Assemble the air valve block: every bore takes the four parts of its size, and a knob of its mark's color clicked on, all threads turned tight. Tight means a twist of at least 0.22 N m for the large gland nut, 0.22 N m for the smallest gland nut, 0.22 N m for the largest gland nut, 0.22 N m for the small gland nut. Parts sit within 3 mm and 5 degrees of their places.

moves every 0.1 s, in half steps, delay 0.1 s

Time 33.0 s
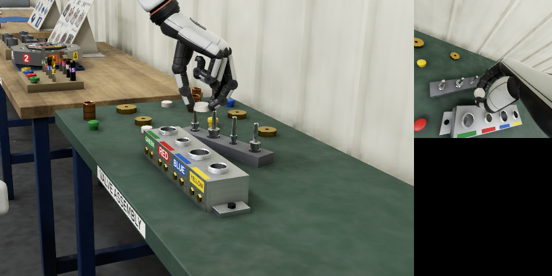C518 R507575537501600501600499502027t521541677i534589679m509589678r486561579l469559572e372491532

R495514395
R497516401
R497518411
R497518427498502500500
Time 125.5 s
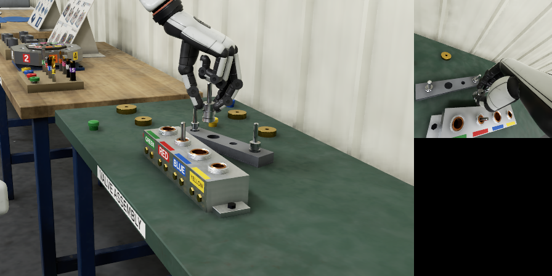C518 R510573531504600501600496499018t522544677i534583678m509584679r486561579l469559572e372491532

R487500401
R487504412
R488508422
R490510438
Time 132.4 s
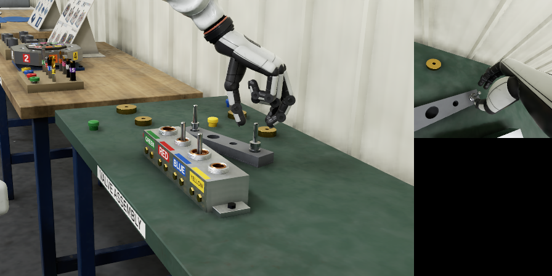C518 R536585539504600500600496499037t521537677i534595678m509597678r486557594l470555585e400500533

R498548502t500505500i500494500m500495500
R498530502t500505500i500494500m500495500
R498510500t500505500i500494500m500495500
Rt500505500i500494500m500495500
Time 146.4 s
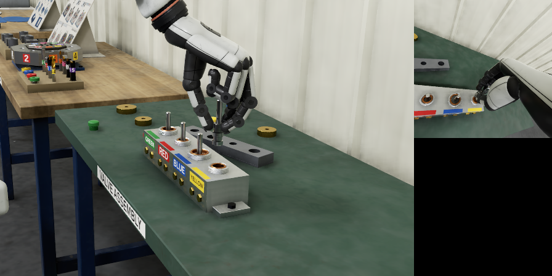C518 R515574486504600501600496501009t522549676i534579678m509581677r485561580l469559573e385495521

R499518492
R498510500
hold
hold
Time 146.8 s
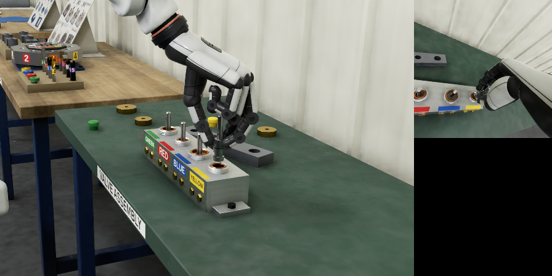C518 R515577485504600501600496500009t522549676i534579678m509581677r485561580l469559573e386496520

R498498502
hold
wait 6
R498498504
R499500504
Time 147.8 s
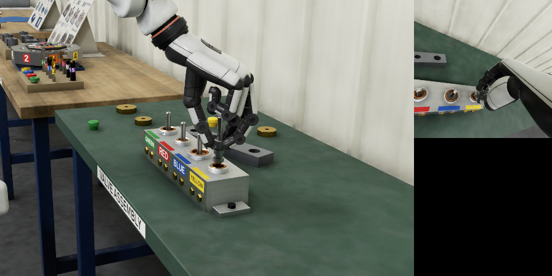C518 R515577485504600500600496500009t522549676i534579678m509581677r485561580l469559573e386495521

R500504502
R498508500
R498510500
R498510502
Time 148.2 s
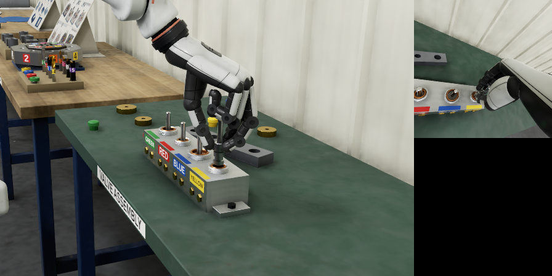C518 R515579485504600500600496500009t522549676i534579678m509581677r485561580l469559573e386496520

R498510502
R498508502
R498508502
R498508502
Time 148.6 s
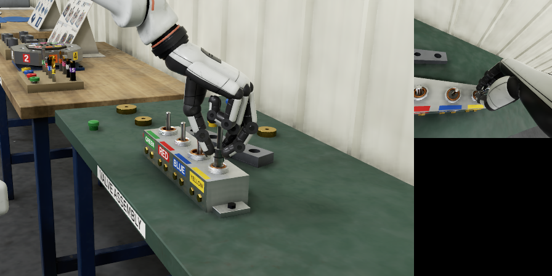C518 R515581485504600500600496500009t522549676i534579678m509581677r485561580l469559573e387496520

R498510502
R498510500
R498508500
R498506502
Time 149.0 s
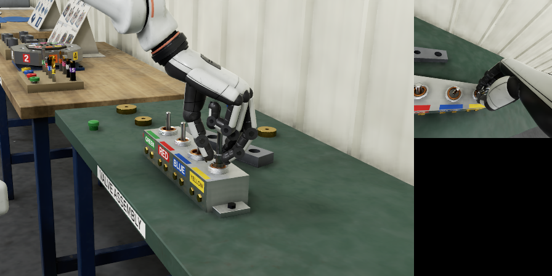C518 R515584485504600501600496500009t522549676i534579678m509581677r485561580l469559573e387496520

hold
hold
hold
Rt500507498i499496499m500496499
R500498500498498500500t500501500i500499500m500499500
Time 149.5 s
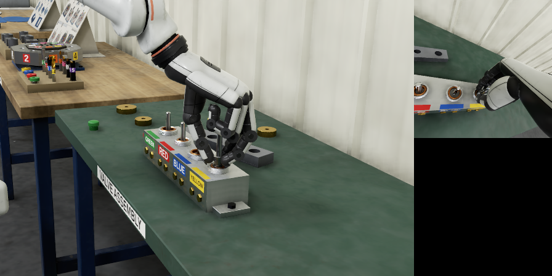C518 R515585485504600500600496500010t522549676i534579678m509582678r485561580l469559573e387496520

Rt500499500i500501500m500501500
R498496502500498500500t500499500i500502500m500501500
R498492502t500498499i500502499m500502499
R498484504t500498500i500503500m500503500
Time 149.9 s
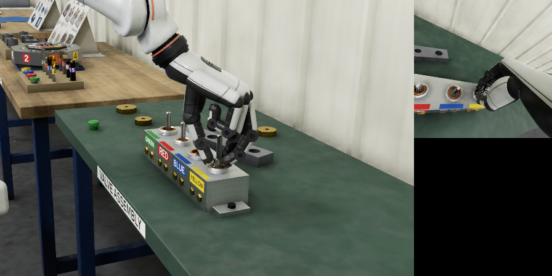C518 R515584485504600500600496502014t521547676i534581678m509583678r485561580l469559573e387496520

R498472512500498500500t500492500i500511500m500509500r500498505l500500503
R501458524500496500500t500487500i500516500m500513500l500499505
R506454549500494500500t500483500i500518500m500516500r501496506l500498504
R509456574500492500500t500482500i500518500m500517500r500498507l501497507
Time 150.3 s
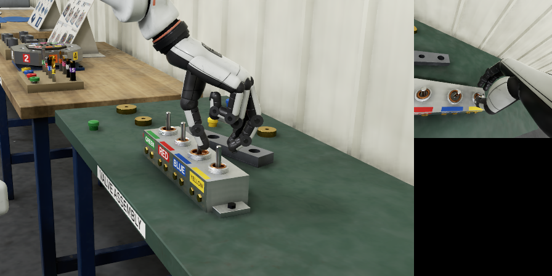C518 R515576491504600500600496504043t521534676i534597678m509598678r486558585l468558577e385495522

R510464592500488502500t500486500i500514500m500514500r500499506
R511470602500486502500t500494500r500501505l501501504
R512482608500486502500r500500503l501500502
R512488608500486500500r500500502
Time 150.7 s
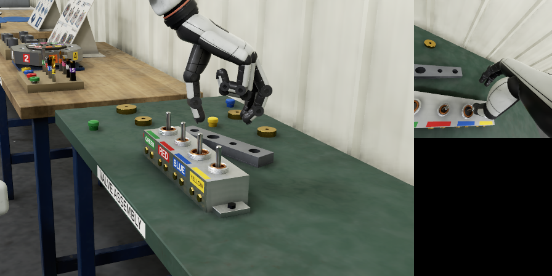C518 R518570512503600500599497514069t521521676i534611678m509611678r486557592l470557583e384494527

R512494608502484500500l500499501
R512496608502482500500r500500501
R512502608502482500500
R512504608502482500500l501500501
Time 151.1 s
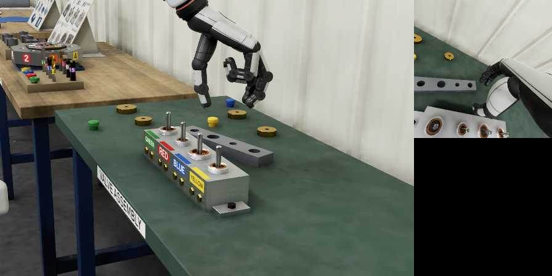C518 R521570536502600500596498526069t521522676i534611678m509611678r486557594l469556584e386495530

R512508608502482500500
R512510608502482500500
R512510608502482500500
R512514608502482500500
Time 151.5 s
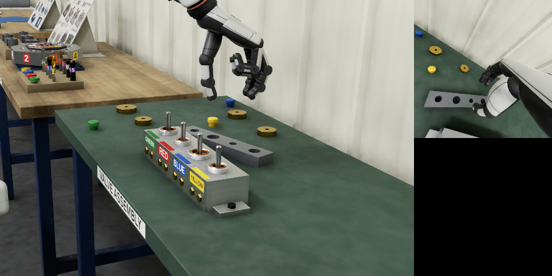C518 R523572560501600500592499539069t521522676i534611678m509612678r486557594l470556585e391497535

R512516608502482500500
R512518606502482500500
R512520606502482498500
R512522606502482498500
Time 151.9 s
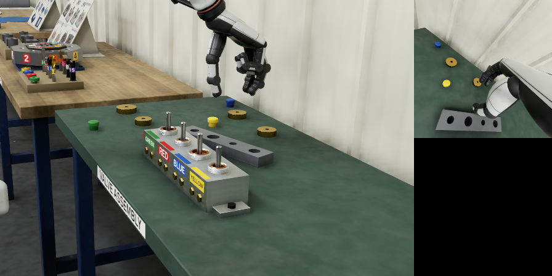C518 R526576583500600499586500551069t521522676i534611678m509612678r486557594l470556585e399500541

R512526606502484500500
R513528603502484500500
R513532603504486499500
R512534598504488499500
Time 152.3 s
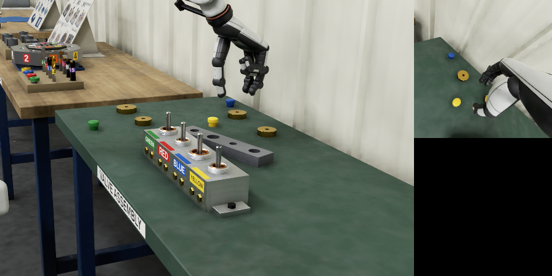C518 R529583609500600499579501562069t521522676i534611678m509612678r486557594l470556585e408507549

R511538590502488498500
R510542580502490498500
R506540559502494498500
R505536541502496498500
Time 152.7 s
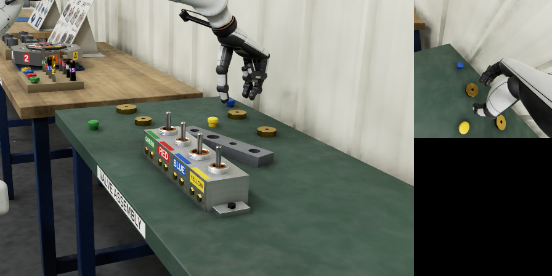C518 R531592625500600499574501567069t521522676i534611678m509612678r486557594l470556585e415515557

R503528521
R501520508502498498500
R500510502
R500504500
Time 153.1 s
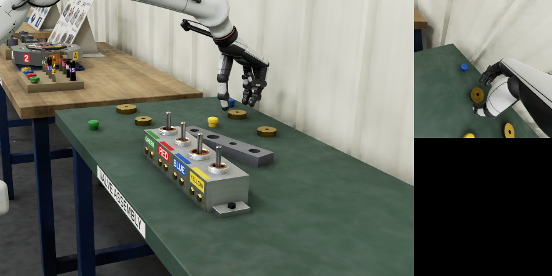C518 R531596627500600499573500568069t521522676i534611678m509612678r486557594l470556585e417517558

hold
R498498498
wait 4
R498498498
hold
R498498498
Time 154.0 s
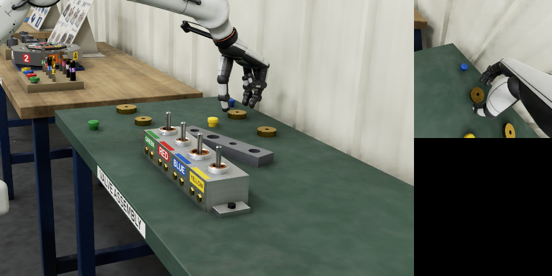C518 R531596627500600500573500568069t521522676i534611678m509612678r486557594l470556585e417517558

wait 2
R496512499t500505500i499495500m500495500
R496526499
R498528500i500495500m500495500
R500516498t500503500i500496500m500495500
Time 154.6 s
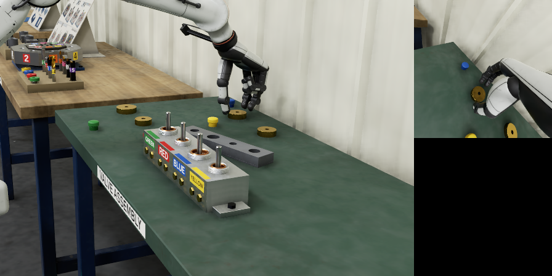C518 R531600627500600500573500568060t521526676i533607678m509607678r486557594l470556585e417518559

Rt500503500i500496500m500495500
Ri500496500m500495500
Rt500503500i500496500m500495500
R498498500t500503500i500496500m500495500
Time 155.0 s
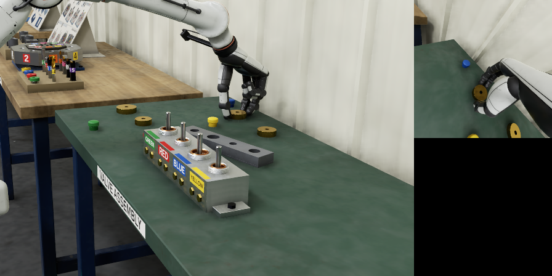C518 R531602627500600500573500568051t521529676i534602678m509601678r486557594l470556585e418518559

Rt500503500i500496500m500495500
Rt500503500i500496500m500495500
Rt500502500i500499500m500499500
Rt500508499i500498500m500498499r500501497l500500497
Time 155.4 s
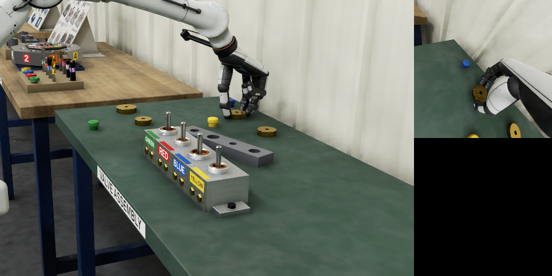C518 R531602627500600500573500568046t521530676i534598678m509596678r486557594l470556585e418518559

Rt501514498i499495499m500495498r500500496l501500496
Rt501515497r500500496
R498498500t501516497i499492498m500492497r500500496l501501496
Rt501515497r500500496
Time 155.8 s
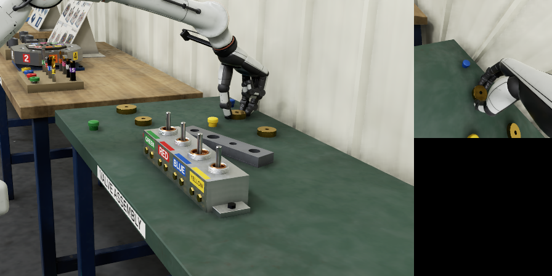C518 R531602627500600500573500568044t522532676i533598678m509596678r486557589l470556580e418518559

Rr500501496l501501497
Rm500492498r500501496l500501497
hold
R496494498r499501496l500501497
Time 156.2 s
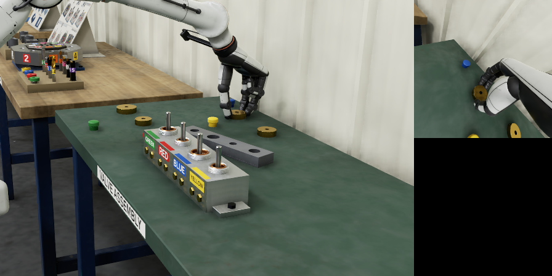C518 R531602627500600500573500568043t521532676i534598678m509596678r486558584l470558576e418518559

R493488491
R487476476r499501497l500501497
R481466461
R471460442r500502498
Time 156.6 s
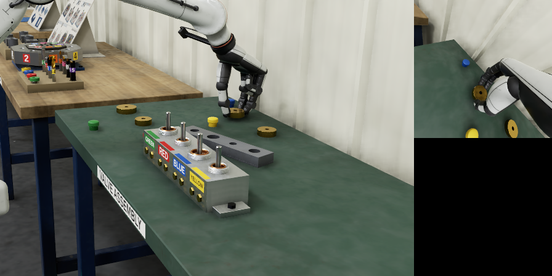C518 R528597621501600500573500568043t522532676i534598678m509596678r486559580l469559573e414514556

R463458427
R456456416
R453456409
R453458407
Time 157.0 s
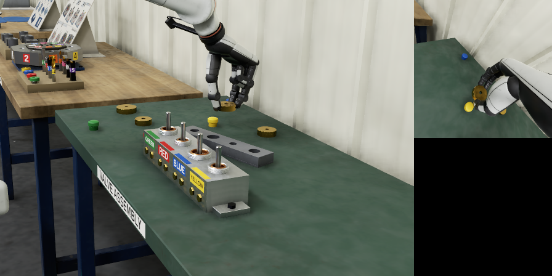C518 R520589605501600500574499568043t522532676i534598678m509596678r486560580l469559572e403503547

R453460407
R452462407
R452462405499498504500
R452464405
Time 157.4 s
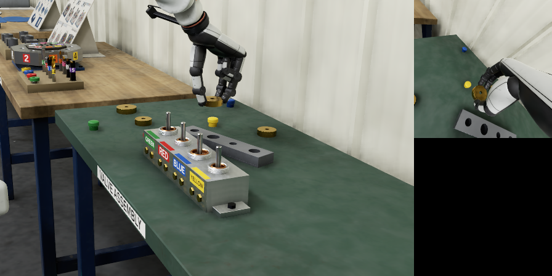C518 R511582585501600501573498568043t522532676i534598678m509596678r486560580l469559572e390496538

R452466403
R452468405
R452470405
R452472403
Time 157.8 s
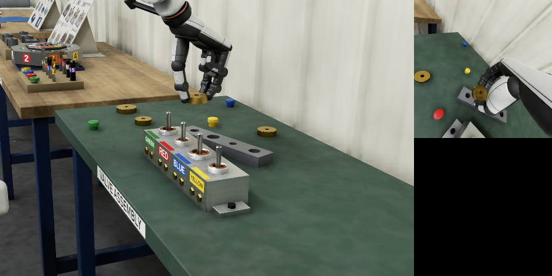C518 R500574561501600501573498568043t522532676i534598678m509596678r486560580l469559572e378492533

R452476405
R455484412
R460490420
R469504440
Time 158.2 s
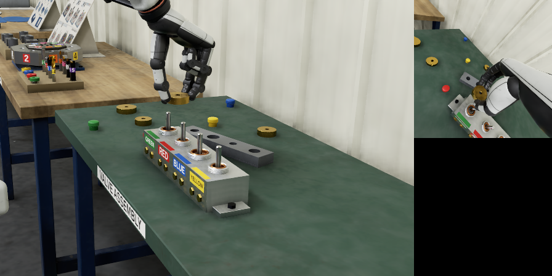C518 R492572545501600501573498568043t522532676i534598678m509596678r486560580l469559572e369491531

R479516459
R489518478
R497516494
R500510500
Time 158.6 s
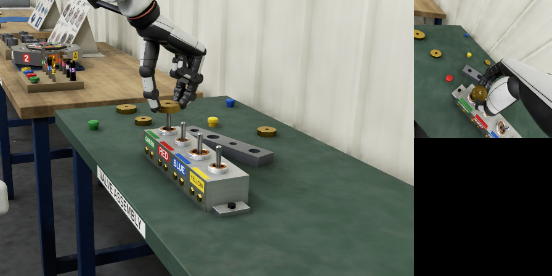C518 R489575539500600501573499568043t522532676i534598678m509596678r486560580l469559572e369491531

R500504500
hold
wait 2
R498500502
R500502500
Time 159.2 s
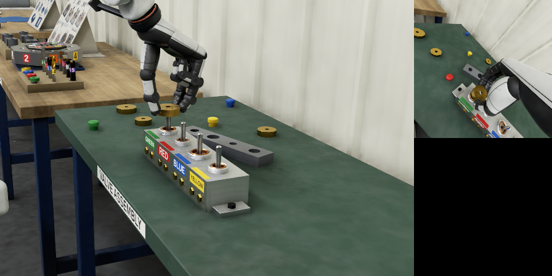C518 R489577539500600500573500568043t522532676i534598678m509596678r486560580l469559572e369491531

R500504500
R500506500
R498510500
R498510500
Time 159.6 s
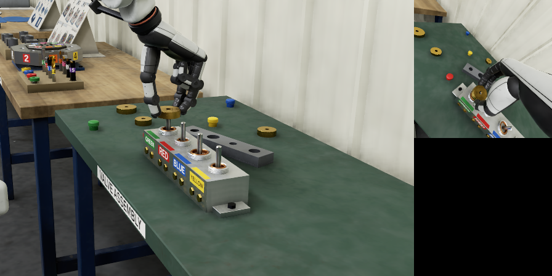C518 R489579539500600500573500568043t522532676i534598678m509596678r486560580l469559572e370491531

R498510500
R498510502
R498510502
R498508500
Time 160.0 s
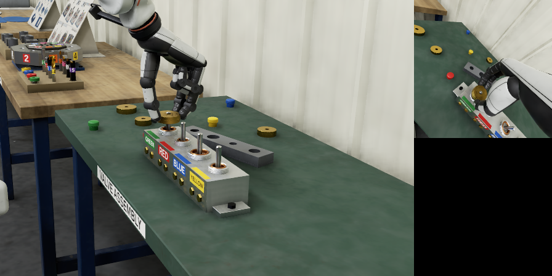C518 R489581539500600500573500568043t522532676i534598678m509596678r486560580l469559572e370491531

R500508500
R500508500
R498510500
R498510500
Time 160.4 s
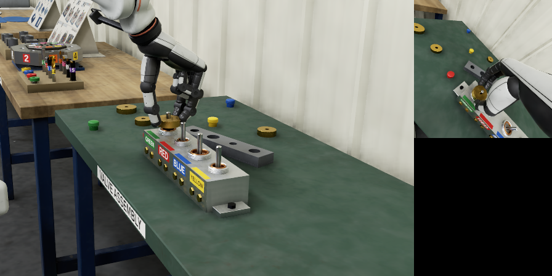C518 R489583539500600500573500568043t522532676i534598678m509596678r486560580l469559572e371491530

R498508500
R498508500
R498510500
R500510500
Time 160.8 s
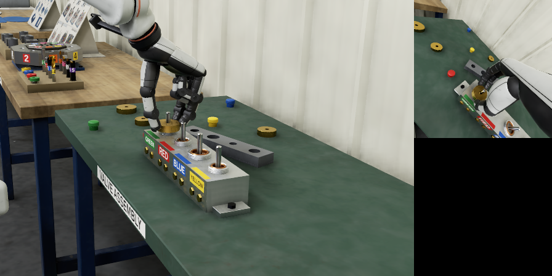C518 R489586539500600500573500568043t522533676i534598678m509596678r486560580l469559572e371491530

R498498500
R498496500
hold
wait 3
R498498500500524500500
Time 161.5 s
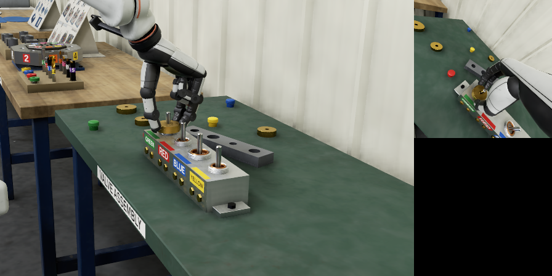C518 R489586539500600500573500568043t522533676i534598678m509596678r486560580l469559572e371491530

R498498500500548500500
R498498500498556500500
R498498500498552500500
R498498500498546498500
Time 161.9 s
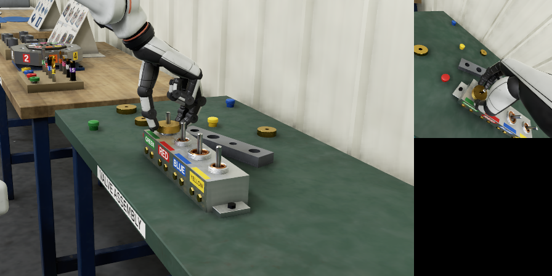C518 R489586539499600500593501537043t521533676i534598678m509596678r486560580l469559572e363490532

R498498500498542498500
R498498500498538500500
R500498500498524500500
hold
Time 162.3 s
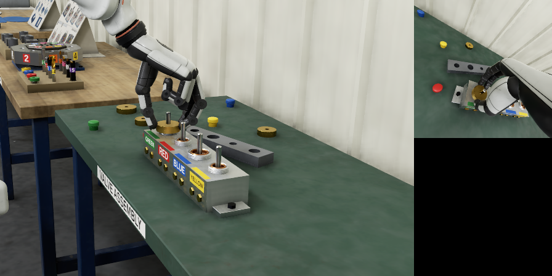C518 R489586539500600501599500512043t521533676i534598678m509596678r486560580l469559572e358490533

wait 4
R500500500
hold
hold
R504500502t501508499i499496500m500496499
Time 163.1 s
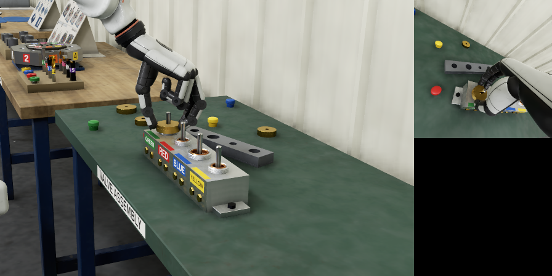C518 R489586539500600500599500511043t521532676i534598678m509596678r486560580l469559572e358490533

R505500507t501500500i500500501m500499500
R512502520500498498500t501500500i500502500m500501500
R520504535500494498500t501500500i500503500m500503500
R541506544500494500500t501502499i500503499m500504500
